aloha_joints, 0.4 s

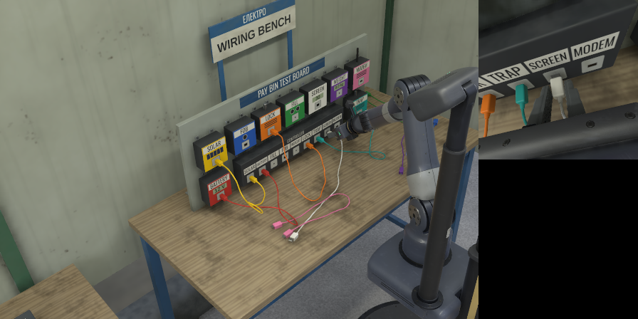R joints 22 32 96 85 18 -100, 618 -154 62, 79 1 -62, 2 -100 0, 22. Torso joints 405. Base. Camera -602 1150 1242, 67 -46 -58, -62 -78 -8
[0.389, 0.565, 1.683, 1.479, 0.314, -1.737, 0.20, 0.405, 0.000, 0.000, 0.000]

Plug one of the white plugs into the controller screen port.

[0.390, 0.567, 1.689, 1.528, 0.315, -1.786, 0.01, 0.405, 0.000, 0.000, 0.001]
